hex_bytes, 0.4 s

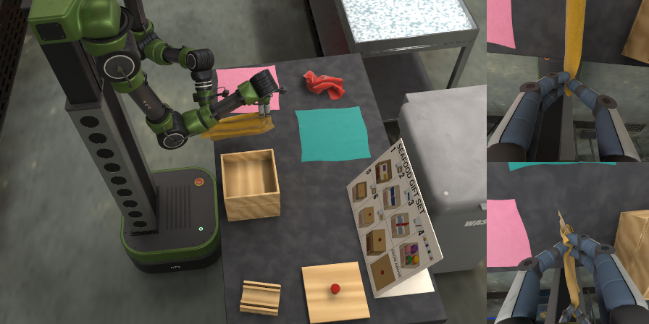R -19 1403 1215, 0 100 0, 9 0 -100, 0, tips 0 -7 145, 12 5 147, -12 6 148. L -221 1403 1198, 0 100 0, 9 0 -100, 0, tips 0 7 146, 12 -5 147, -12 -6 148. Base. Camera 1566, -5 81 58, 100 7 0

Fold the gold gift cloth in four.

7CF8AE856800800800FF28008008008008008008008008007D18BD85E800800800FFF800800800800800800800800800800800800
